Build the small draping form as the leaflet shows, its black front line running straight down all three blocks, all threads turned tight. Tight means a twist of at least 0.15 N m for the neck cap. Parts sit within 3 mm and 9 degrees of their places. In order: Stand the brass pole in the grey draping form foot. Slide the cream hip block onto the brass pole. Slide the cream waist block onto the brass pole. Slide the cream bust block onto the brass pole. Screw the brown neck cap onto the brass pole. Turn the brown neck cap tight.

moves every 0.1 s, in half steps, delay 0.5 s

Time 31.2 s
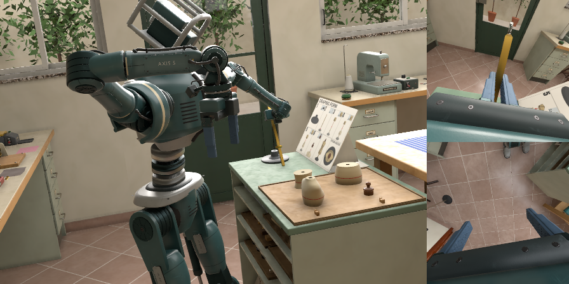C514 R496578542501600500547499588110e421522542 L557627854485534593599499517012e511559784

L502510497
L502518497
L502522497
L505524496
L505524496
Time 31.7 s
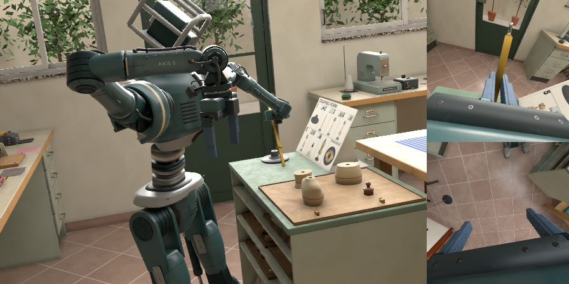C514 R496578542500600500547499588110e421522542 L557627854485534593599499517011e511560784

L502524497
L502524497
L502522497
L502520497
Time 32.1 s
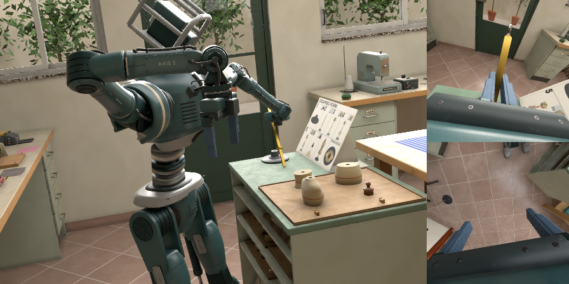C514 R496578542500600500547499588110e421522542 L557630854485534593599499517012e513560783

L501516498e526502492
L501510498
L501506498
hold
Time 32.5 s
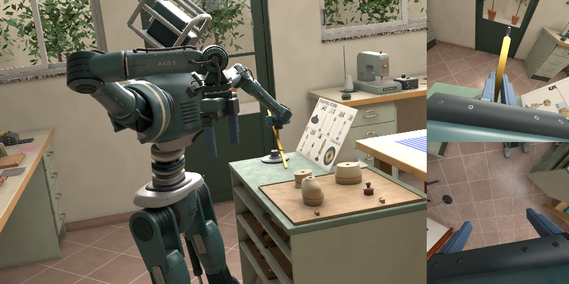C514 R496578542500600500547500588110e421522542 L557635854485535592599499517012e517562782

hold
hold
hold
L501502498
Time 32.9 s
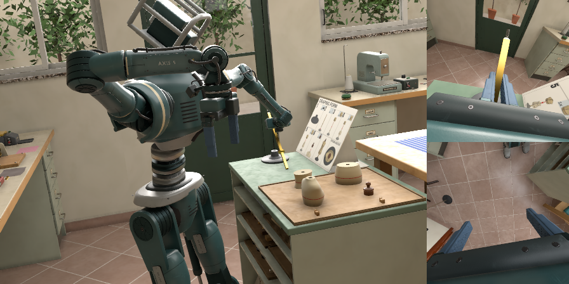C514 R496578542500600500547499588110e421522542 L557638854485535592599499517012e521562780

L503504500
hold
L501504498
hold
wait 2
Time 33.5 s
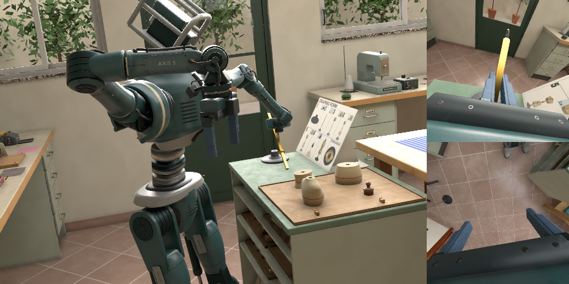C514 R496578542500600500547499588110e421522542 L557638854485536592599500517011e521562780

L502494494506500502500
L504482488510500503500
L505466481518500503500
L503452477522500504500
L504444475525500504500
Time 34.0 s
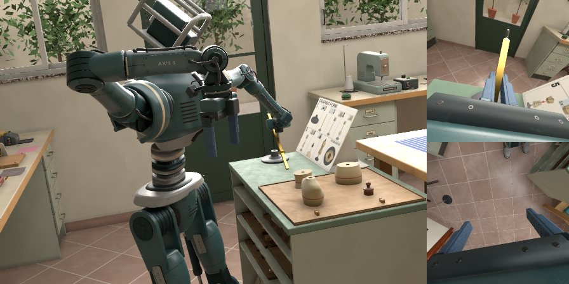C514 R496578542500600500547499588110e421522542 L557638854485536592599500517011e521562780

L504438475526500505500
L504434478529498505500
L502432484531498506500
L502432491535500507500
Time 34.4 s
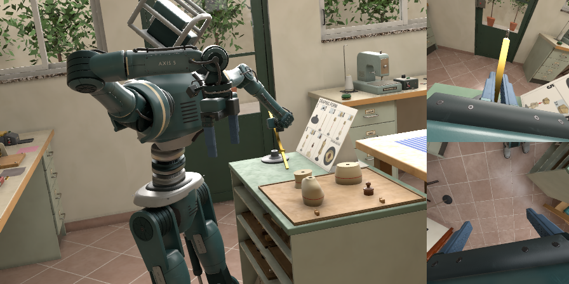C514 R496578542500600500547500588110e421522542 L558633851484527595599500516011e521562780

L498432499537500508500
L498436509540500507500
L498442519540498507500
L497454528537498508500
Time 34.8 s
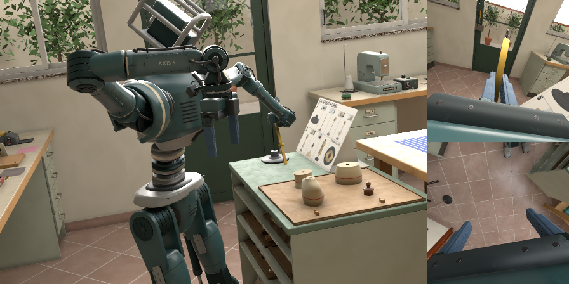C514 R496578542500600500547500588110e421522542 L559620846483506598599499517011e519560781

L494464531534500505500
L494476528525500504500
L497488520516500502500
L500494510
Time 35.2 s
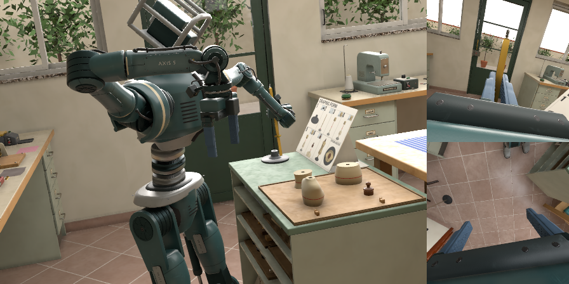C514 R496578542500600500547500588110e421522542 L559606846484477596599500517011e520560781

L500498503
hold
hold
hold
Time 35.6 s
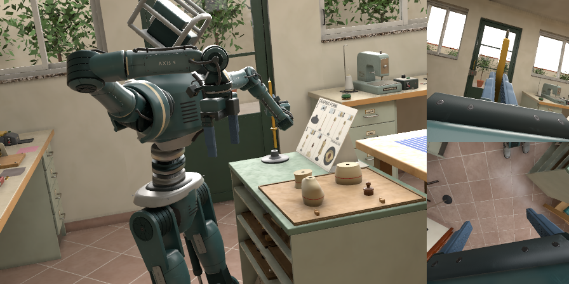C514 R496578542500600500547500588110e421522542 L558599853484456588598500518011e526565777

hold
L497502500502500501500
L497504500502502501500
L497510500
L494512501500502500500
L494510501
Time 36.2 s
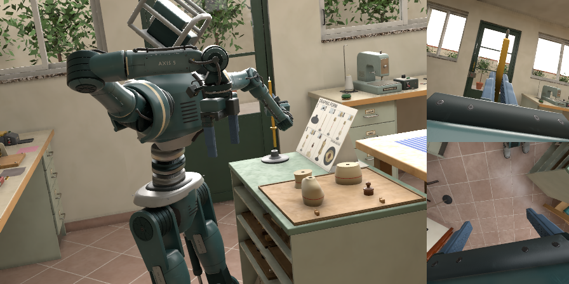C514 R496578542500600500547500588110e421522542 L558599854484455588598500517011e527566777

L494508501
hold
hold
hold
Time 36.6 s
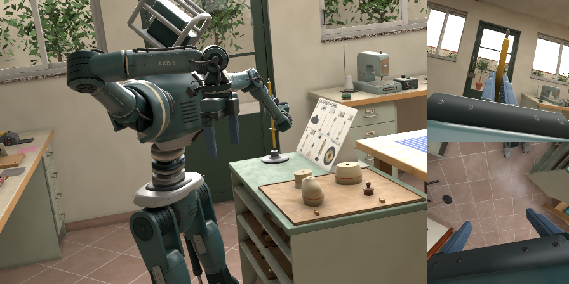C514 R496578542500600500547500588110e421522542 L557601854486454588599500516011e528567776

L499498502500502500500
L498500503
L499502502
L500504500
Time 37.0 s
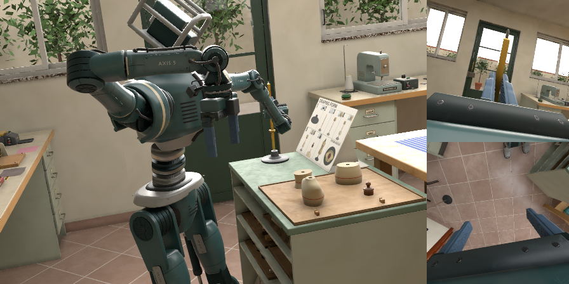C514 R496578542500600500547500588110e421522542 L556603854486454588599500516011e529568775

L501504498
L501502498
L503502500
L503502500
L503504500
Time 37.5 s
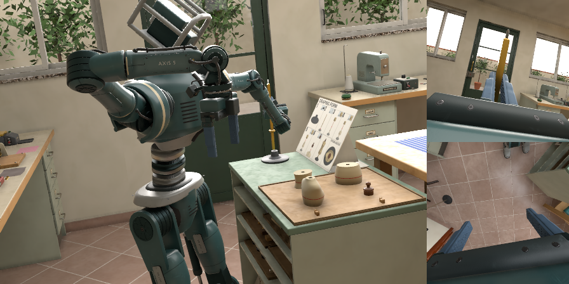C514 R496578542500600500547500588110e421522542 L556603854487454588599500515011e529568775

hold
L500504500
L498504499
L498506499e494508501
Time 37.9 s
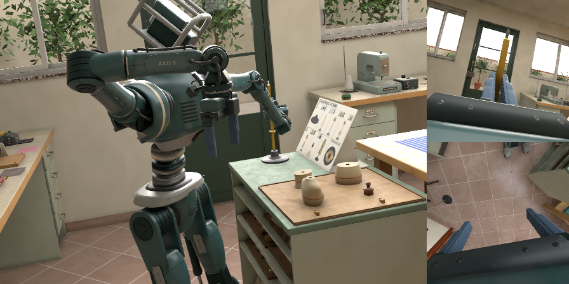C514 R496578542500600500547500588110e421522542 L556604854487454588599500515011e529569775

L499506502e497510500
hold
L500500500
hold
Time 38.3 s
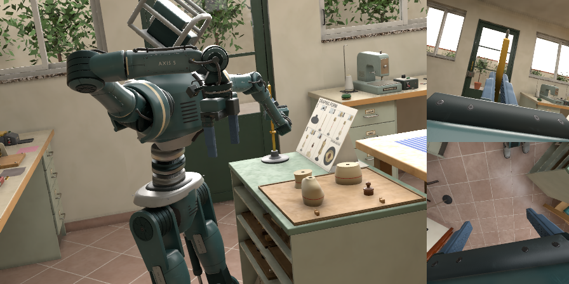C514 R496578542500600500547500588110e421522542 L557605854487455588599500515011e530570774

hold
hold
hold
R500500500
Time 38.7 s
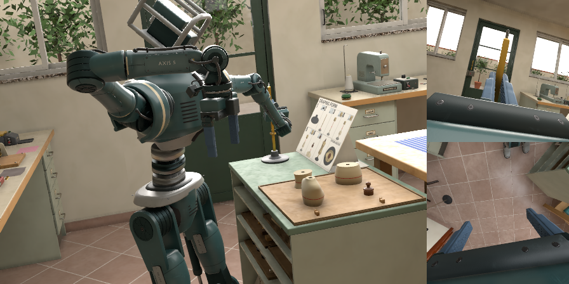C514 R496578542500600500547500588110e421522542 L556606854486455588599500515011e530571774

L497496500
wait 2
L500498500
hold
L500500500
L500502500
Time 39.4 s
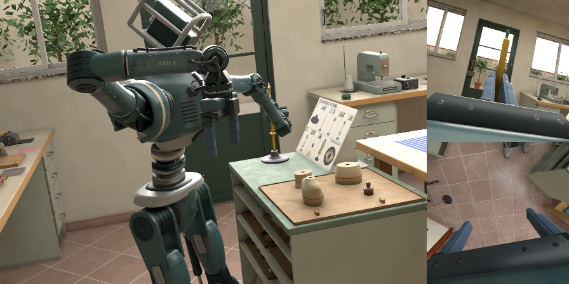C514 R496578542500600500547500588110e421522542 L556606854486455588599500515011e530571774

L500508500
L500512500
L500516500
L500518500
L500518500
L501516498
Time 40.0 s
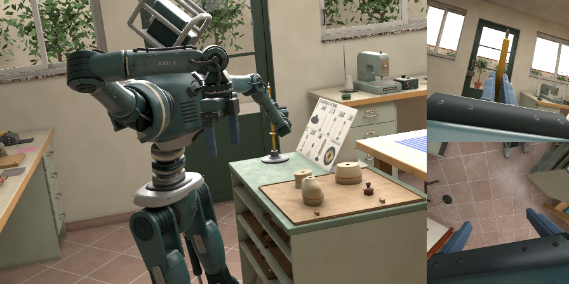C514 R496578542500600500547500588110e421522542 L556606854486455588599500515011e530572774

L500514500
L500510500
L500504500
hold
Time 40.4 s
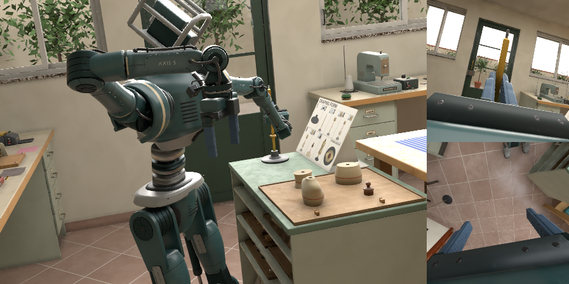C514 R496578542500600500547500588110e421522542 L556610854486455588599500515011e531575772

hold
L500500500
L500502500
hold
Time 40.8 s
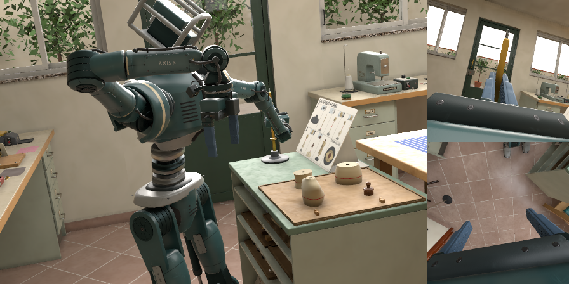C514 R496578542500600500547500588110e421522542 L556613854486455588599501516011e532579771

L500504500
hold
hold
L501506498501500498533
hold
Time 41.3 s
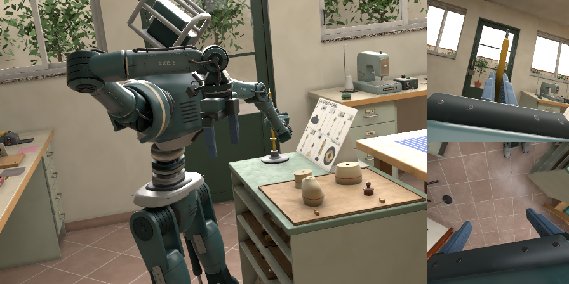C514 R496578542500600500547499588110e421522542 L556614854486455588599501516011e532580770

hold
L502506501500502500500
hold
hold
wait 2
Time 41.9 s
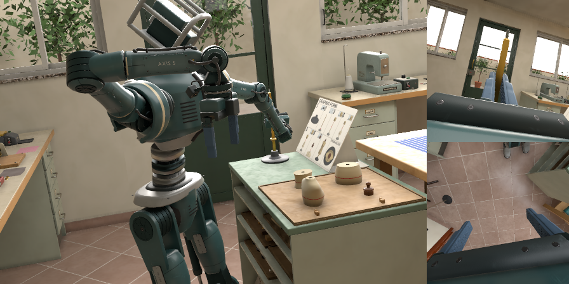C514 R496578542500600500547499588110e421522542 L556614854486454588599500516011e532580770

hold
hold
L500498493
L503494480
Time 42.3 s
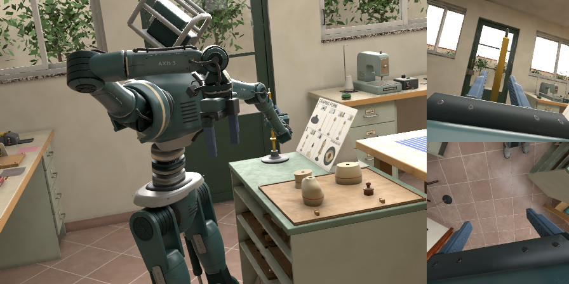C514 R496578542500600500547499588110e421522542 L556614854487455588599500515044e532580770

L511490463499502502500
L522488449496504505500
L545492441490514510500
L575500444483530519500
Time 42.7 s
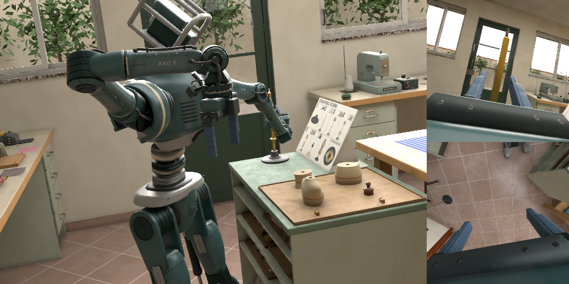C514 R496578542500600500547500588110e421522542 L556614854487454588599500515044e532581770

L601506446475542526540
L616512443471550531540
L619514430467556533540
L614512416466558535540
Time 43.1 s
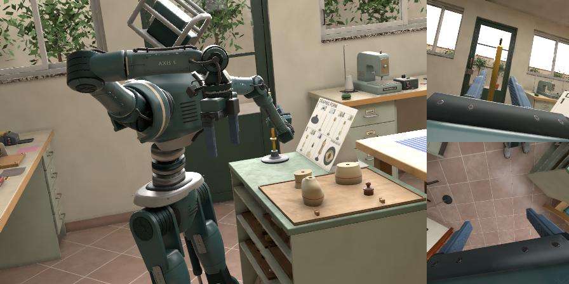C514 R496578542500600500547500588110e421522542 L560612845491457590599503512044e532574773

L601510404467556533540e451466525
L589510389469556534537e451476521
L577514380470556533500
L561520373469554531500
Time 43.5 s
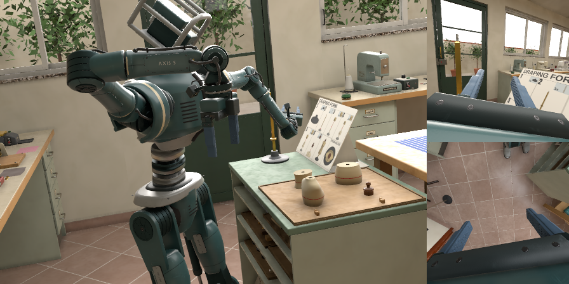C514 R496578542500600500547500588110e421522542 L582614832527476593595521478060e526565777

L545528368469552531500
L531534363470550530500
L517544365471548528500
L505554368472546527500
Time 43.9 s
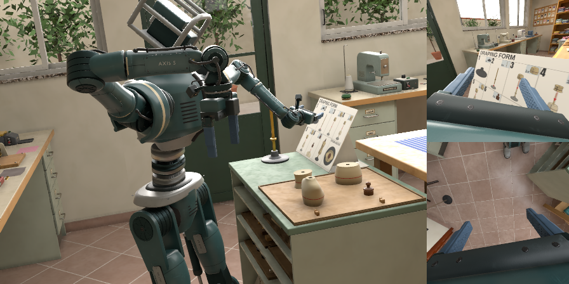C514 R496578542500600500547500588110e421522542 L603615810564508576571531437096e517558782

L494562370475544526500
L485568375477540523500
L479574386479536521500
L475578401480532520500
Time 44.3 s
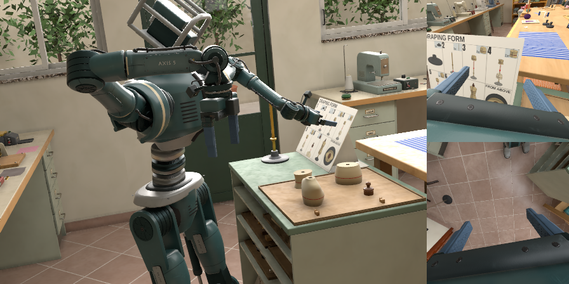C514 R496578542500600500547500588110e421522542 L611621781582538543536525410110e512554783

L475570421482526517500
L480552447489518512500
L487530470495510506500
L496512489
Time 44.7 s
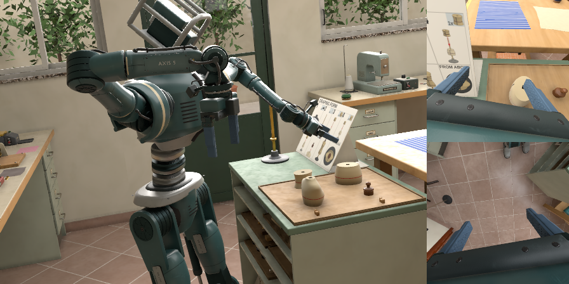C514 R496578542500600500547500588110e421522542 L609634754581557509503512401110e515554782

hold
L500500500
hold
L504504498498502499500
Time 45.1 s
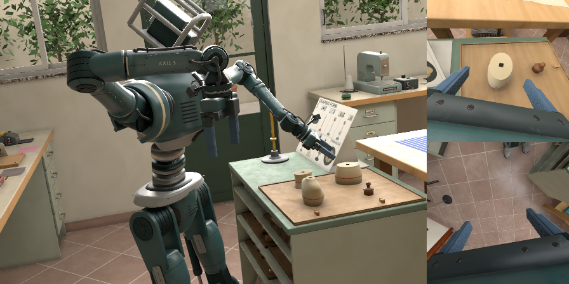C514 R496578542500600500547500588110e421522542 L604647739575566489485501401110e521558780

L512512497
L522528494
L533544490497502500500
L540552487497504500500
L540556487
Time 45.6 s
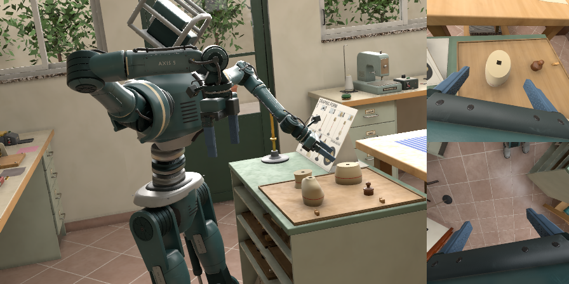C514 R496578542500600500547500588110e421522542 L603648738574566489484501401110e521559780

L537556491
L535552494e538536466
L529546495e535530467
L525536494
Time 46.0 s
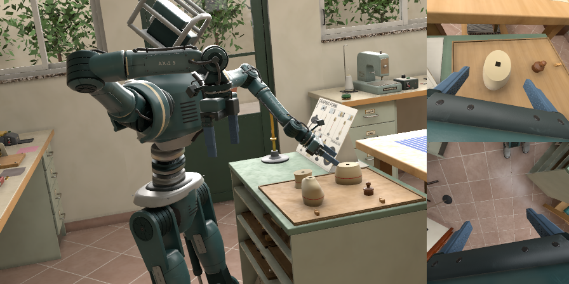C514 R496578542500600500547500588110e421522542 L608654737574566486483499402110e526563777

L517528498
L511516498
L506508499
hold
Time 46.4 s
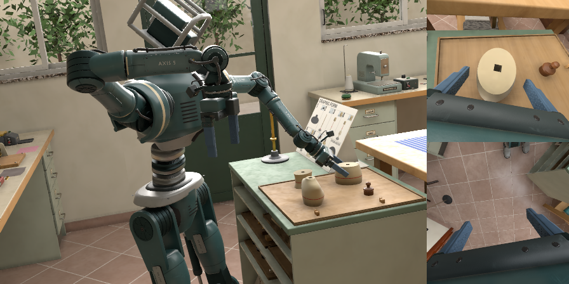C514 R496578542500600500547500588110e421522542 L616666735574566485482499402110e535572770

hold
L500500500500502500460
L500500500500502500460
L499500502500500500460
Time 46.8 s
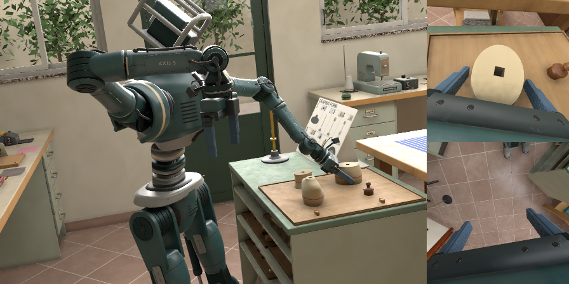C514 R496578542500600500547500588110e421522542 L621672734574566485482499402110e540576765

L500500500500500500460
L500500500500500500460
L500500500500500500460
L498500499500500500490
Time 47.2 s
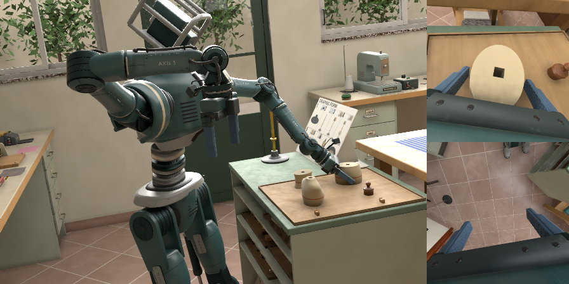C514 R496578542500600500547500588110e421522542 L621672733574566485481499402110e540577765

L500500500500500500490
L500500500500500500490
hold
hold
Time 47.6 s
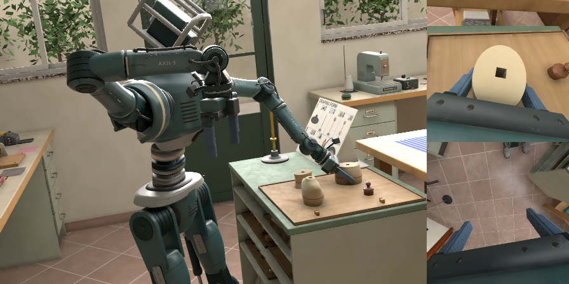C514 R496578542500600500547500588110e421522542 L621672734574566485481499402081e540577765

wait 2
L500494500
L500486500
L502468501
L500448503498498499500
L494432518498490499500
L489422537500480500500
L482420564500466500500
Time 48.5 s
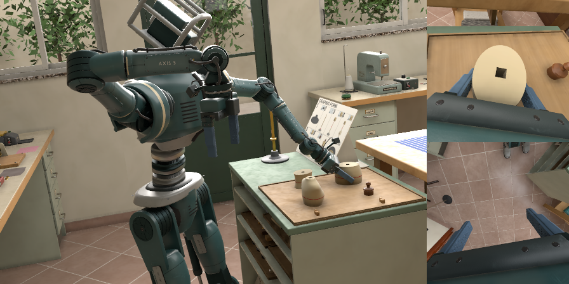C514 R496578542500600500547500588110e421522542 L621672734574566485481499402080e540577765

L473424585500456500500
L469426597500450500500
L469426600500448500500
L468426601500448500500
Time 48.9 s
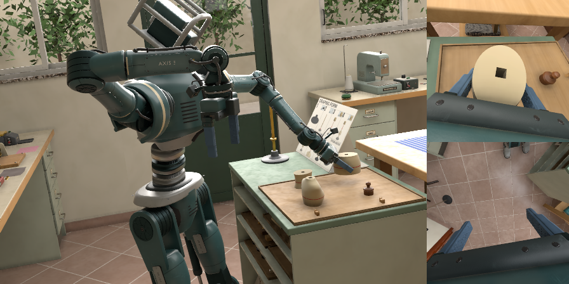C514 R496578542500600500547500588110e421522542 L620660737575565489486498401080e536570770

L467426603500446500500
L465426602500446500500e454490518
L466424600502446501500
L464424601502446501500
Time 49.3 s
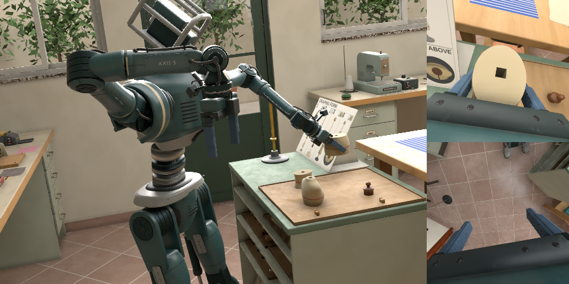C514 R496578542500600500547500588110e421522542 L614643755574565514519499402080e524562778

L464426601500446500500
L464424601500446500500
L463424598502446501500
L462424597502446501500
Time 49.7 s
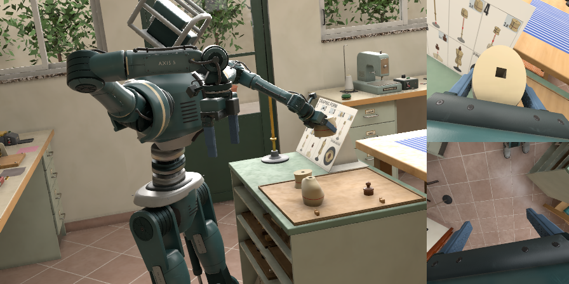C514 R496578542500600500547500588110e421522542 L607627777563566541556499417080e513557783

L460424595501446498500e506508499
L461426594501448498500
L463426592502448501500
L463428588502450501500
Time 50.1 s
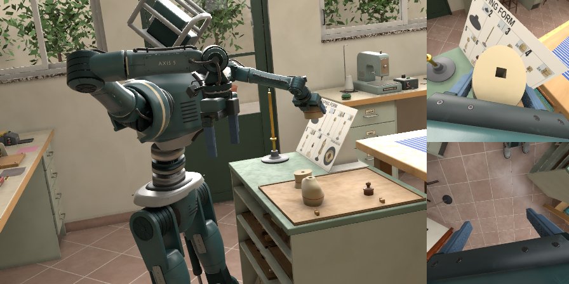C514 R496578542500600500547500588110e421522542 L599611799541567562584499445080e507556785

L466436577503454500500
L474452558503466500500
L484468538503478502500
L493482520503488502500
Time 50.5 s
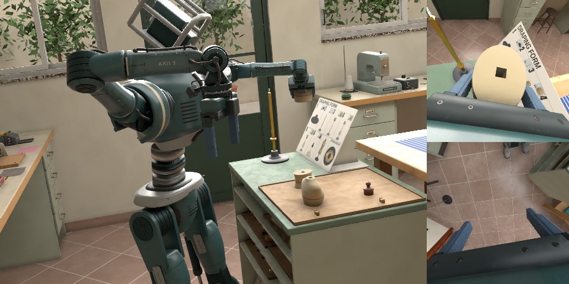C514 R496578542500600500547500588110e421522542 L591595820513567573598500482080e507557785

hold
L500498500501500498500
hold
L500500500
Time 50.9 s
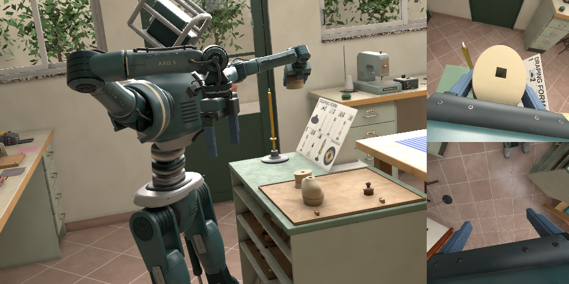C514 R496578542500600500547500588110e421522542 L584583835491567574599500512080e515557782

hold
hold
L501500498
hold
